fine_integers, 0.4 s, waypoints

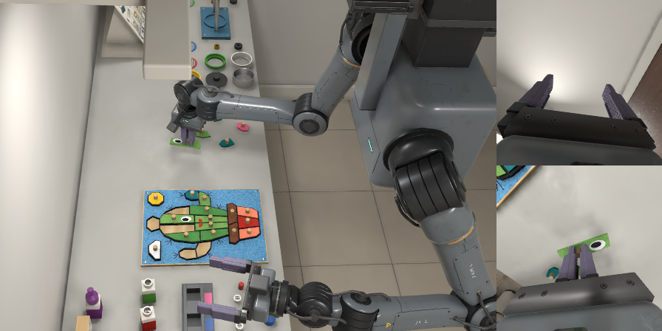R 458 -400 67, 0 0 -100, 92 -38 0, 11. L 428 296 399, 97 -26 -3, 26 97 0, 94. Base. Camera 486 907 1470, -11 -65 -75, -99 8 8
45756,-40042,6677,26111,17429,-3,1072,42775,29565,39863,2060,15935,-2052,9400,0,0,0

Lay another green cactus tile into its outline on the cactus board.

46411,-35400,7343,20663,23707,29,0,42767,29581,39870,2059,15936,-2048,9400,0,0,0
